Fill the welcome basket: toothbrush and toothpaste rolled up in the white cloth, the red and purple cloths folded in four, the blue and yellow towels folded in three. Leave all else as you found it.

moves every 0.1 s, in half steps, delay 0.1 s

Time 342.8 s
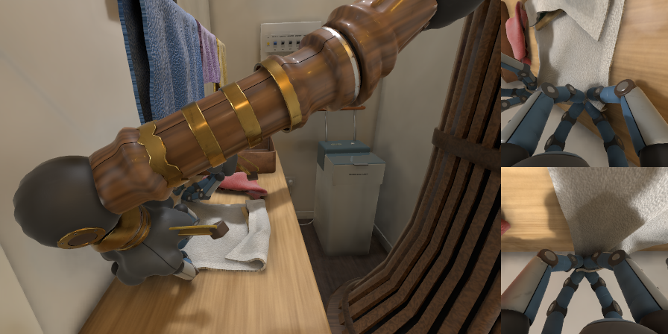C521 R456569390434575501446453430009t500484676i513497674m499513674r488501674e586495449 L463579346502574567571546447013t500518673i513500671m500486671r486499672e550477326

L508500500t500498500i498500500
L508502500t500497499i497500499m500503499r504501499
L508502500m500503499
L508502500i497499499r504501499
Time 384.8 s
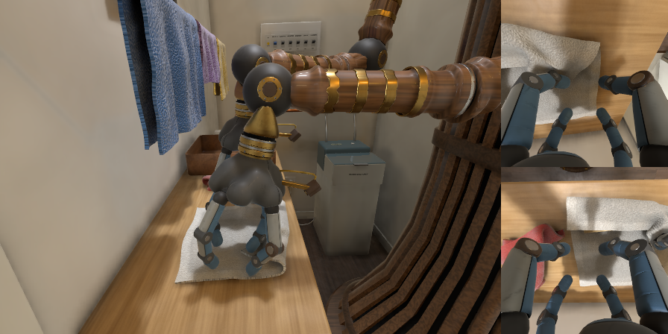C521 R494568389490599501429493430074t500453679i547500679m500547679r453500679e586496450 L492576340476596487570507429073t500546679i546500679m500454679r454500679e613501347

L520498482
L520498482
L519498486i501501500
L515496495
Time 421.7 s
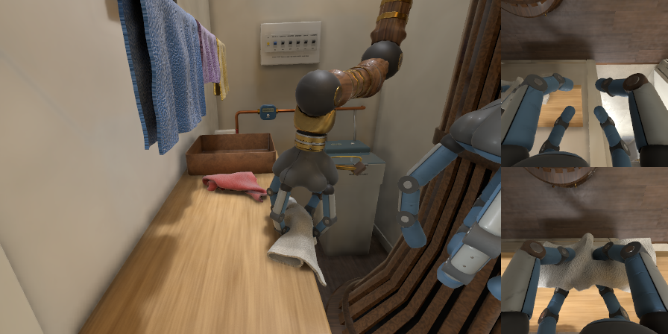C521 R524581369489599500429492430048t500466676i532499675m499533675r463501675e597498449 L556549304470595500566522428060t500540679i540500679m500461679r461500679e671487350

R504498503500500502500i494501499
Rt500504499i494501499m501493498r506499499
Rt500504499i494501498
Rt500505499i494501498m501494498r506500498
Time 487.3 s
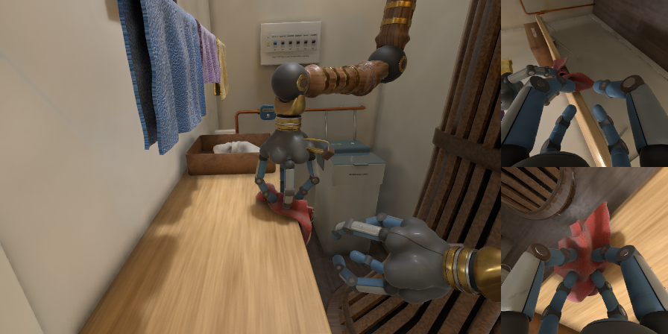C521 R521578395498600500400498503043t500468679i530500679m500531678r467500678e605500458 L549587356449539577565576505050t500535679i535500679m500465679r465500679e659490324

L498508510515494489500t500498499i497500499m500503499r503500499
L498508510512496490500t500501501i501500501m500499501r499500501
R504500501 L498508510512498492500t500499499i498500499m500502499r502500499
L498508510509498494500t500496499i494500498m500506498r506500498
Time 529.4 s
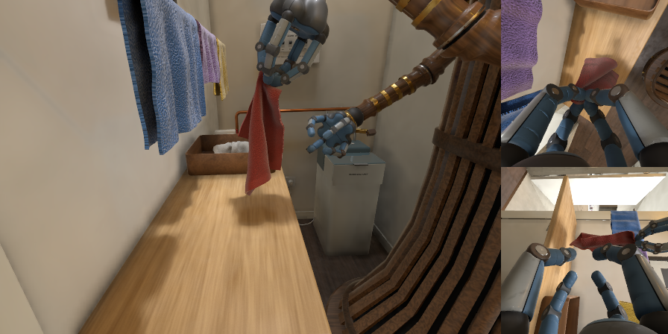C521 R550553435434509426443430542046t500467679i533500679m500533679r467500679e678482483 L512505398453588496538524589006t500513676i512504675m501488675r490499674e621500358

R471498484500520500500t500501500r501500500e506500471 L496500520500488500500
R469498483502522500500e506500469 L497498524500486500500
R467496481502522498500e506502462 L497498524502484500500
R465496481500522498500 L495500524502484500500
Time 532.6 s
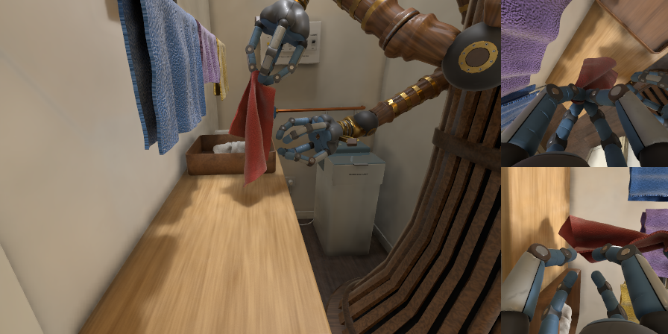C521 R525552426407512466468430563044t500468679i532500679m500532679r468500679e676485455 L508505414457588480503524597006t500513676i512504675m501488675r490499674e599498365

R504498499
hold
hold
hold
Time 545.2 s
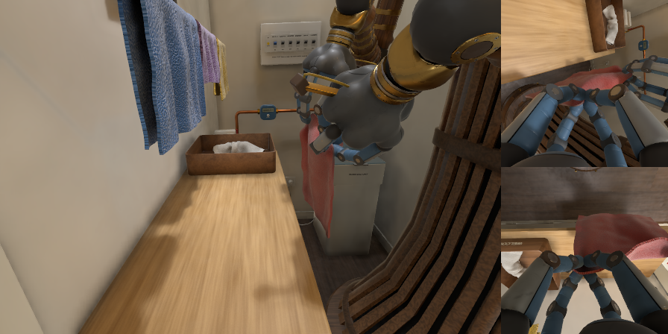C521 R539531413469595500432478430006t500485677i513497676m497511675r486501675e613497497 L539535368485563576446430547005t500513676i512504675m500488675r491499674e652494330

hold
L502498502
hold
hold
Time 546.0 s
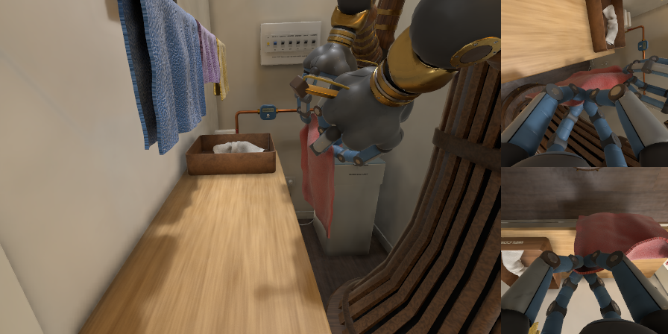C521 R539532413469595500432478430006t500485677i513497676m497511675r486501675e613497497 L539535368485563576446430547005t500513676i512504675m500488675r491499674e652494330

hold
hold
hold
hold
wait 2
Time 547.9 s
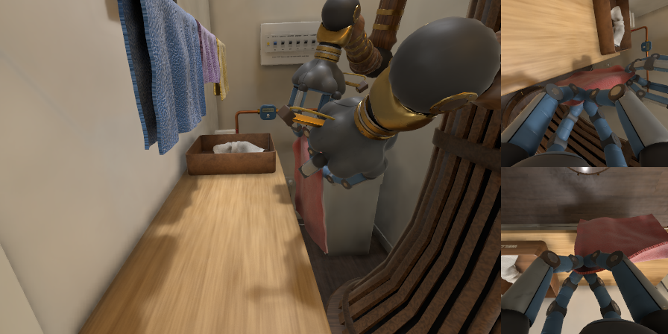C521 R532541414475597501431483430006t500485677i513497676m497511675r486501675e613498492 L532546366485562577447429547005t500513676i512504675m500488675r491499674e645497332

R461506500500500500500 L463506501500498498500
R461508500500500498500 L461506500
R461508500 L459508500498500498500
R463512503500500500500 L461512500498500498500
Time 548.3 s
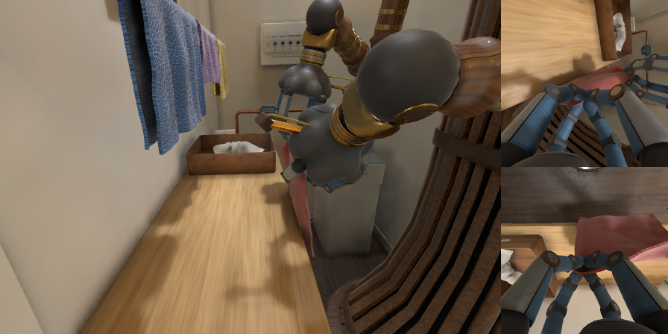C521 R524543414476597501430484430006t500485677i513497676m497511675r486501675e612500483 L524547366485562577446430546005t500513676i512504675m500488675r491499674e635499334

R463518503500500498500 L463516501498500498500
R463522501 L463522501498500498500
R465524501498500498500 L463526503499500496500
R469526502 L467526501
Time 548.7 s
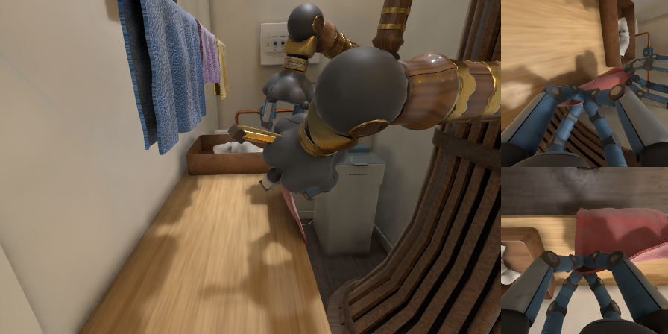C521 R515547414478598501430485430006t500485677i513497676m497511675r486501675e611501475 L515552366487563577444431546005t500513676i512504675m500488675r491499674e624501337

R471526500500500498500 L471524500
R477524502 L477524502
R481522502 L481524502
R485522501 L484522501
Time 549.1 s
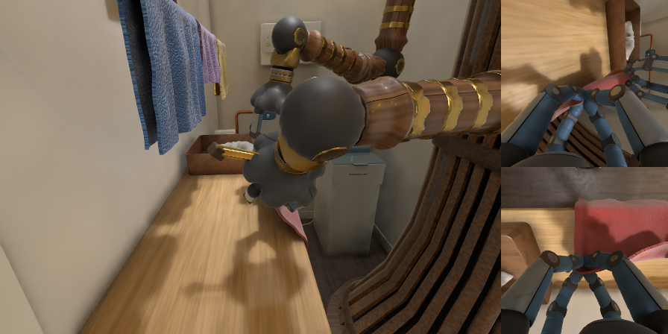C521 R509553414480598501430486430006t500485677i513497676m497511675r486501675e610501468 L509558366488563577443432547005t500513676i512504675m500488675r491499674e617501340

R487522502 L485520501
R489518502 L490518500
R494512501 L494512501
R498504502 L498506502
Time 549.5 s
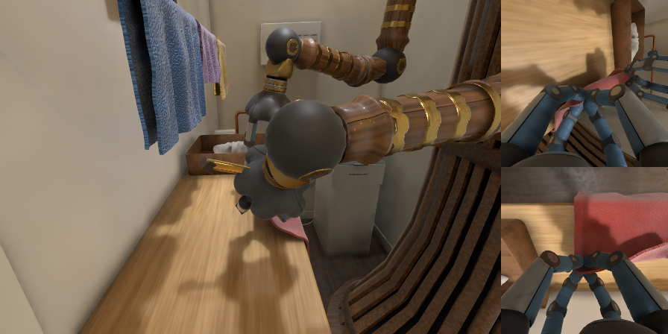C521 R506558414480598501430486430006t500485677i513497676m497511675r486501675e610501465 L505562366488563577443432547005t500513676i512504675m500488675r491499674e613501341

hold
hold
hold
hold
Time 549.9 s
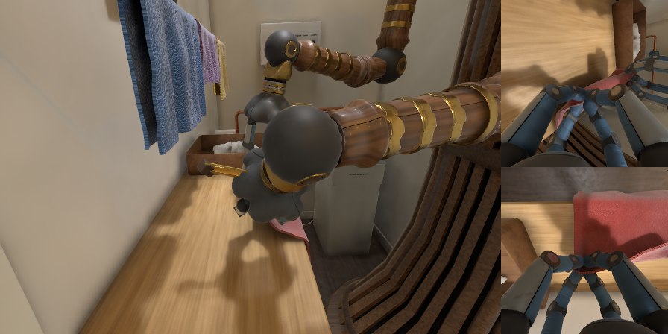C521 R505558414480598501430486430006t500485677i513497676m497511675r486501675e610501465 L505563366487563576443432547005t500513676i512504675m500488675r491499674e613501341

L502498500
hold
hold
hold
hold
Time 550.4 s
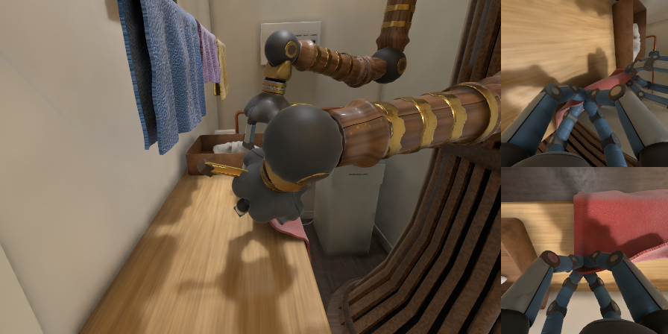C521 R505558414480598501430486430006t500485677i513497676m497511675r486501675e610501465 L505563366487563576443432547005t500513676i512504675m500488675r491499674e613501341

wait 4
R493498503500500502500 L494500501
R483498503499500504500 L486502499502500502500
R475496501499500504500 L478504498
R473496501501500504500 L474504497499500504500
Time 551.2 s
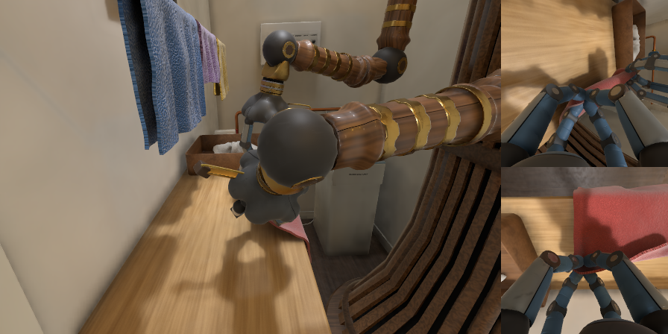C521 R501558414477597500430484430006t500485677i513497676m497511675r486501675e609501463 L501564366487562577444431546005t500513676i512504675m500488675r491499674e609501342

R472494498 L474504497
R473494501 L476504497
R475494501500500502500 L478504498500500502500
R477496503e493496464 L480504498
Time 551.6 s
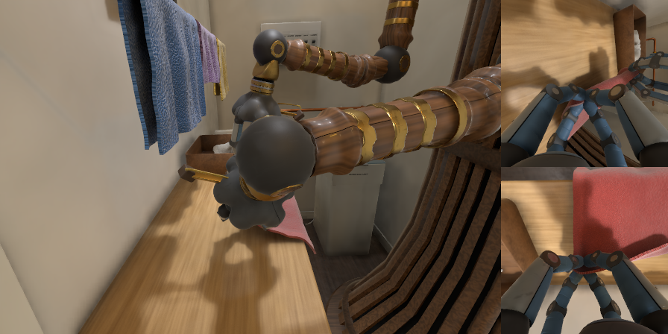C521 R494557414476597501430484430006t500485677i513497676m497511675r486501675e607500455 L495565365486562577446430546005t500513676i512504675m500488675r491499674e603500343

R479496502e493494462 L482502498
R482496500e491494465 L484502497
R483496503e491494472 L486500497
R489496502 L492500500498498500500
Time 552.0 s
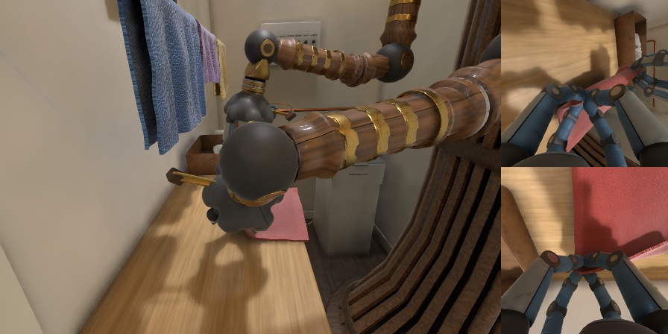C521 R490557414476597501430484430006t500485677i513497676m497511675r486501675e605499448 L492566364486562577446430546005t500513676i512504675m500488675r491499674e598500344

R495498503 L496498501
hold
hold
hold
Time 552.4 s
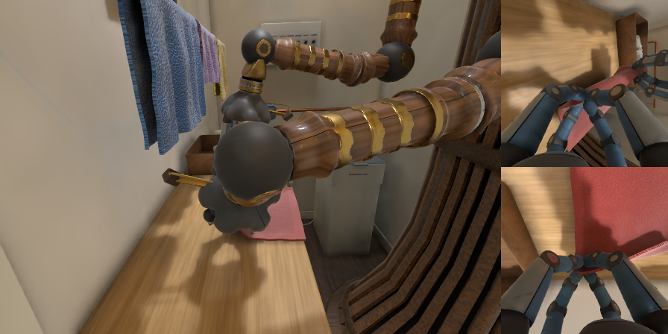C521 R489557414476597501430484430006t500485677i513497676m497511675r486501675e605499447 L491566364485563576445431546005t500513676i512504675m500488675r491499674e598500344

hold
hold
R504496503
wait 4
R510502502500500502500 L508502502499500504500
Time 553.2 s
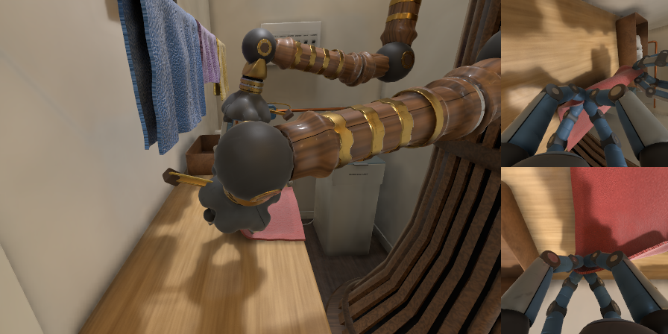C521 R490557414476597501430483430006t500485677i513497676m497511675r486501675e605499448 L491566364485563576445431546005t500513676i512504675m500488675r491499674e598500344

R520504502499500506500 L516504501499500506500
R528506502500500508500 L522504500496500507500
R534506503500498510500 L524504501496498509500
R536508503500498510500 L524506503498498512500
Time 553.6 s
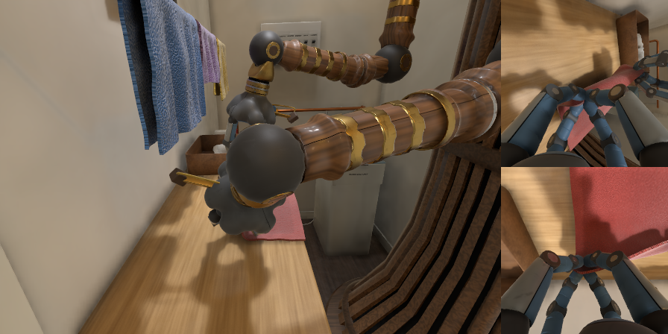C521 R494558414470596501432480430006t500485677i513497676m497511675r486501675e608501460 L495567364481563575449429548005t500513676i512504675m500488675r491499674e605501343

R536510503498500510500 L526508503498500512500
R534510503498500512500 L522506500498498512500
R533510500499500514500 L520506500498498512500
R535510501499500514500 L520504500498498512500
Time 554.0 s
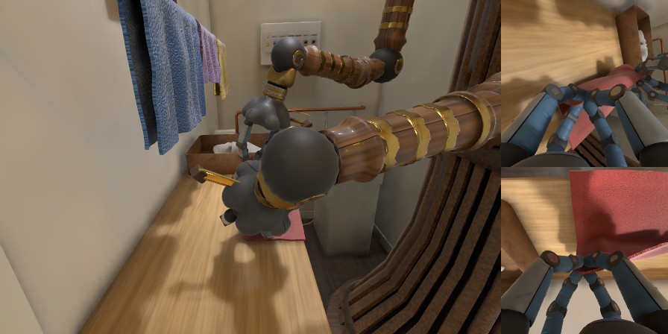C521 R502560414461592501434473430006t500486677i513497676m497511675r486501675e611500477 L499569364475563574455425549005t500513676i512504675m500488675r491499674e614501340

R536508501499500514500e500490569 L520504500498498512500
R536510503499500514500 L520504502497500514500
R536512501499498516500m503490494 L520506500497500514500e536498483
R535516501501498516500 L520506500497498514500
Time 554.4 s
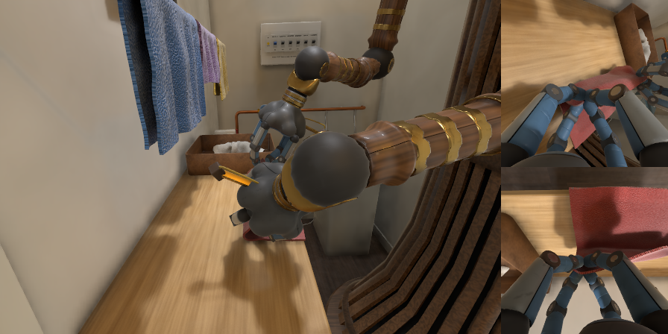C521 R509562414451587501438465430006t500486677i513497676m497511675r486501676e612498492 L503570364469562572462422550005t500513676i512504675m500488675r491500674e623501337

R533520500500500518500 L520504500499498514500
R532522502500500518500e516492532 L518506500499498514500
R532524502500500518500e524494521 L518506500497498514500
R531524500498500518500e519496516 L518506500497498514500
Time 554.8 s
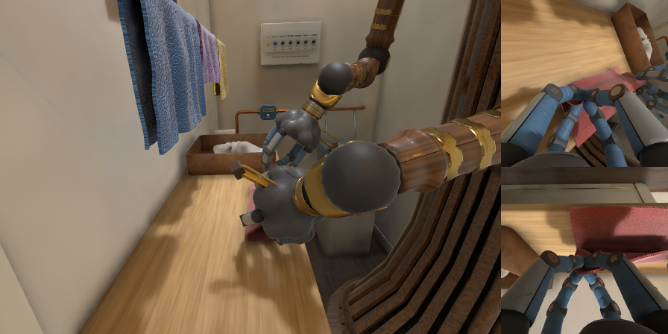C521 R515567414439579501443457430006t500486677i513497676m497511675r485501676e615496499 L506572364462560571470420551005t500512676i512504675m500488675r492500674e631500334

R529524500499498516500 L516506501497498514500
R524524501499498514500 L516506501498498512500
R522524500500500512500 L516504501498498510500
R522526502500500510500 L516504499498496510500
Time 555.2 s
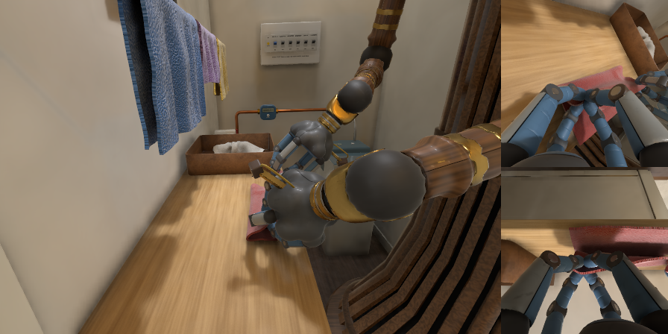C521 R520572414431572501448451430006t500486676i513497676m497512675r485501676e617495502 L509573364456557569476418552005t500512676i512504675m500488675r492500673e638499333

R520526502500500510500 L515504499498496510500
R516522501500500508500 L512504500498498508500
R512514500501500506500 L508502500
R508508502 L506500499500500502500
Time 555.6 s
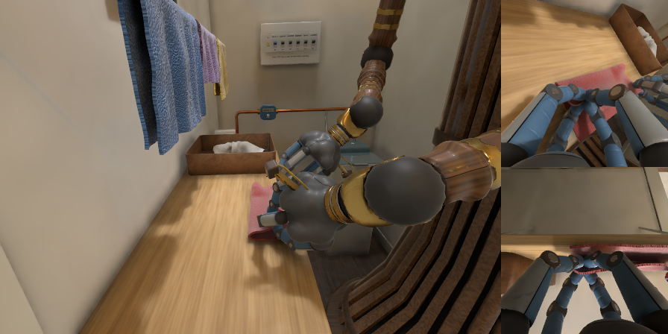C521 R523577414426567501452448430006t500486676i513497676m497512675r485501676e618495502 L512574364451556567480418553005t500512676i512504675m500488675r492500673e642498332

hold
hold
hold
hold
R500496500
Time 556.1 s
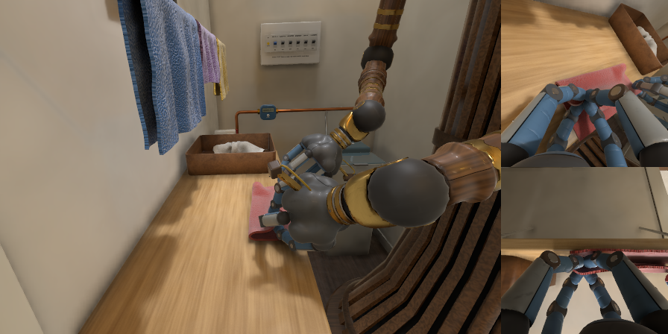C521 R524578414426567501452448430006t500486676i513497676m497512675r485501676e618495502 L512574364451555568480418553005t500513676i512504675m500488675r492500673e642497332

R498494500 L502496500
R498494502i489503494 Lt500494497i490496494m500510494
R500496502t500507496m503491494r511499494 L502496500t500496497i492496495m500509495r505500497
R500496502i490503495m503491495 L502496498t500496498i492496496m500508496r504500498
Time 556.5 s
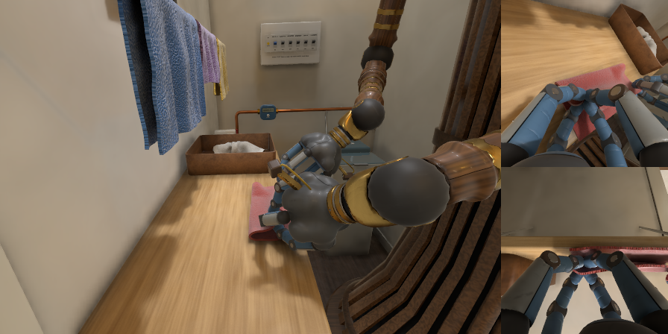C521 R523577414426567501452448430006t500486676i513498676m497512675r485501676e618495502 L512574364451555568480418553006t500513676i512504675m500488676r491500674e642497332

R500494500t500504498i494503497m503495497r507499497 L502494498t500498499i496496498m500505498r501500500
R500494500t500497501i502502501m503503501r499499501 L502494498t500504501i503496501m500497501r493500503
R500494500t500492502i509502503m503509503r493499503 L500494500t500509503i509497503m500491503r487501505
R500494500t500493502m503509503 L500494500t500507502i508497503
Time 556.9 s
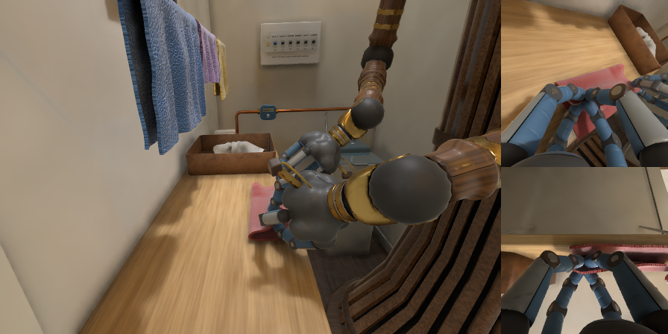C521 R522576414426567501452448430014t500483678i516499677m498516677r483501677e618495502 L512573364451555568480418553014t500517677i516501677m499484677r486500676e643497332

R500496500t500492501i510501502m502511502r491499502 L502494498t500508502i510499503m501490502r488500503
R502496500t500497501i505500501m501505501r496499501 L502496498t500503501i505500501m501496501r495500501
R506496501t500496500i505500500m500505500r495500500 L503496495t500504500i505500500m500495500r495500500
R512496502r497500500 L504494491i502500500m500498500r498500500
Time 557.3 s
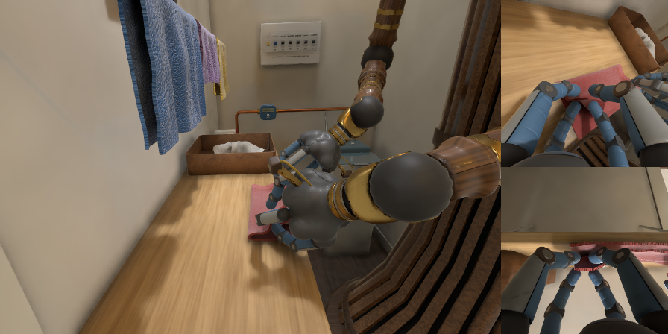C521 R523575414426567501452448430031t500475679i525500679m500525679r475500679e618495502 L512572363451555567480418553030t500525679i525500679m500475679r475500679e643497332

R520498502t500496500i503500500m500503500r496500500 L505494485500500502500t500504500i504500500m500496500r496500500
R526498501e496496511 L506492479499502504500i502500500m500498500r498500500
R528496502t500497500i503500500m500503500r496500500 L507492475497502504500t500504500i504500500m500496500r496500500
R528496502t500498500i503500500m500503500 L508494473498502502500t500502500r498500500
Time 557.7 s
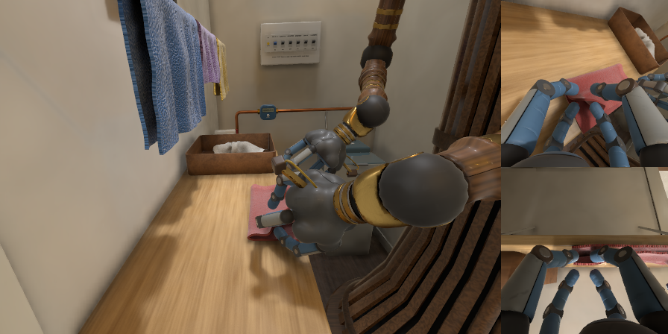C521 R528575414426567501452448430038t500471679i528500679m500528679r471500679e618494505 L513571358451555567482418555038t500529679i528500679m500472679r471500679e644497332

R522498502t500497500i504500500m500504500r496500500 L509492473497504504500t500503500i504500500m500496500r496500500
R516496501 L511490476497504504500
R513492498500500498500t500496500i504500500m500504500r496500500 L511488476495502503500t500503500i503500500m500497500r497500500
R509490498501498494500r498500500 L515486478493502505500r498500500
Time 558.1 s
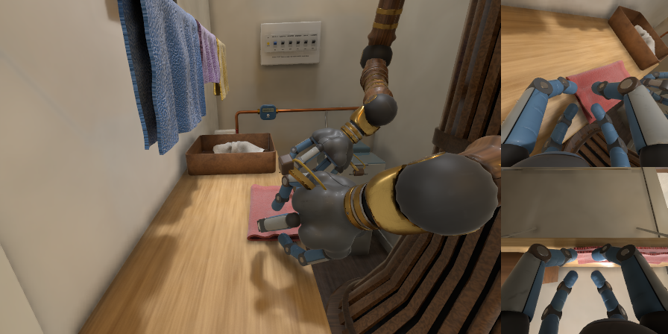C521 R531574414426567501452448429044t500468679i532500679m500532679r468500679e618494506 L515569352451556567485419557044t500532679i532500679m500468679r468500679e645497331

R505484497504496491500t500496500i504500500m500504500r496500500 L518482479489504506500t500502500i502500500m500498500r498500500
R503478496505496487500 L521478478487504505500t500502500i502500500m500498500r497500500
R503474495505494485500t500496500i504500500m500504500r495500500 L523476478482504507500t500502500i502500500m500498500r498500500e532486482
R501470494507492483500r497500500 L525474478480506506500t500502500i503500500m500498500r498500500
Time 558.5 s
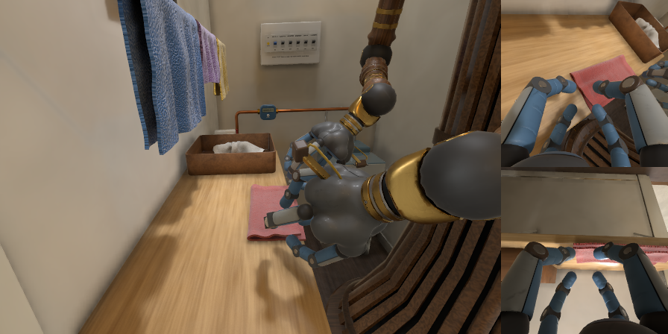C521 R532570413433574501450455426053t500464679i536500679m500536679r464500679e618494506 L519565347450560562491425565049t500534679i534500679m500466679r466500679e651494328

R502468492507492483500t500496500i505500500m500505500r496500500 L526472481480506506500i502500500m500498500
R502470492506494483500i503500500m500503500 L524474482480506506500t500502500i502500500m500498500r498500500
R501472494506494483500t500496500i504500500m500504500r496500500 L523476486483506505500
R501474496506492483500e490504490 L521476488483506505500t500502500i502500500m500498500r498500500
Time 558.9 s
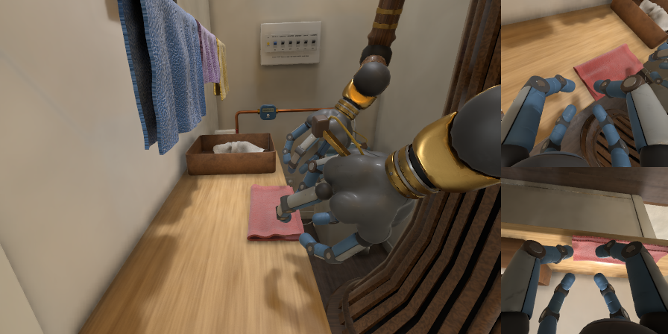C521 R532564412443582501449466421061t500459679i540500679m500540679r460500679e617495504 L524559343450567555497435576053t500536679i536500679m500464679r464500679e658491326

R501478496505494487500t500496500i504500500m500505500r495500500 L518480489485504503500r498500500
R501484496502496490500 L513484495489504502500
R500492498 L509492498
Rr499500500
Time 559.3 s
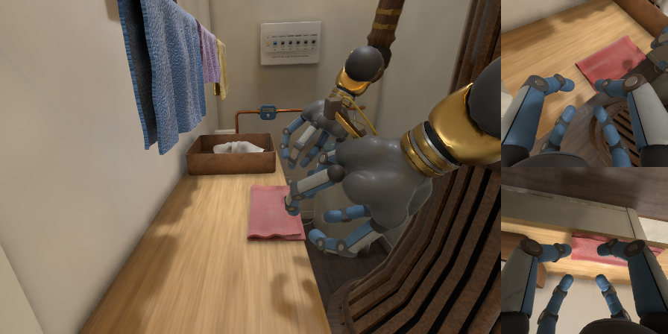C521 R532560411450587500449471419070t500456679i544500679m500545679r455500679e616495502 L527556341451571551500442581056t500538679i538500679m500463679r462500679e662489324

Ri501500500 L502498500500500500500
hold
R502498500500500498500t500498500i502500500m500501500r499500500
R495502493499502496500
R487506485498504491500t500497500i503500500m500502500r497500500
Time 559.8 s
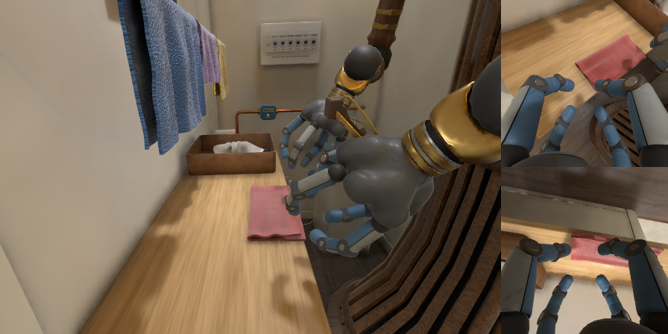C521 R532561410451587501448472419072t500454679i546500679m500546679r455500679e616496501 L527556341451571551500442582056t500538679i538500679m500463679r462500679e662489324

R480508476499506485500m500502500
R475510471497506483500t500498500i503500500m500503500r497500500
R472512468498508481500t500498500m500503500
R470514467498508481500t500498500i502500500m500503500r498500500
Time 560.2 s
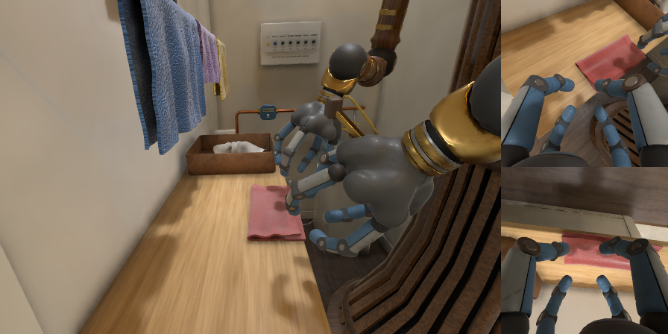C521 R526564403465594501440479423078t500451679i549500679m500549679r451500679e615499486 L527556341451571551500442581056t500538679i538500679m500462679r462500679e662489324

R472516466496508479500t500497500i502500500m500503500r497500500
R474516468496508479500i503500500
R475516472498508481500t500497500i503500500m500503500r497500500
R477518475500506482500m500502500
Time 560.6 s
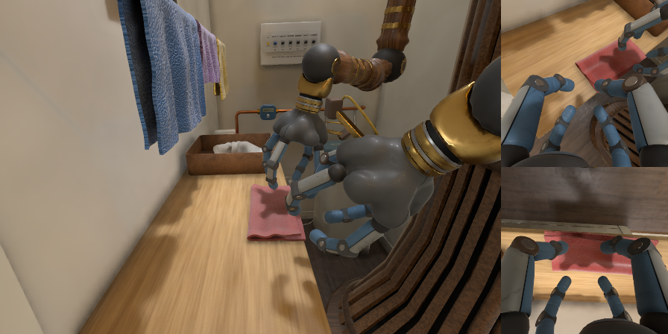C521 R520568396479598501434486427084t500448679i552500679m500552679r449500679e612501467 L527556340451571551500442581056t500538679i538500679m500462679r462500679e662489324

R478520479500506482500
R479520482499506484500
R481522482499504484500
R481522484499502484500
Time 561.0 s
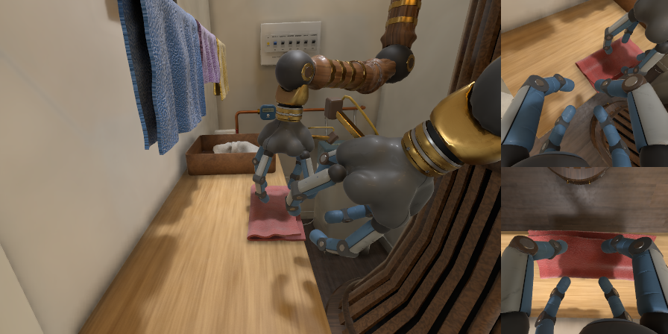C521 R516573392493600501429496429086t500447679i553500679m500553679r447500679e607500450 L527556340451571551500442581056t500538679i538500679m500462679r462500679e662489324

R486520489498502487500
R493518494500502492500
R498516498
R502512500
